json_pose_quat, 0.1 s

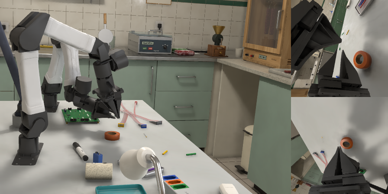R 347 -174 900, 25 20 -95, -88 -36 -31, 2. L 333 -137 890, 82 -55 -16, -25 -10 -96, 15. Camera 262 -1534 1277, 13 97 -22, 99 -12 6
{"right": {"position": [0.347, -0.174, 0.900], "rotation": [0.156, -0.824, 0.542, -0.049], "gripper": 0.002}, "left": {"position": [0.333, -0.137, 0.890], "rotation": [0.238, -0.431, 0.626, -0.605], "gripper": 0.015}}

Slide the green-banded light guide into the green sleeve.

{"right": {"position": [0.346, -0.172, 0.900], "rotation": [0.156, -0.824, 0.543, -0.049], "gripper": 0.000}}
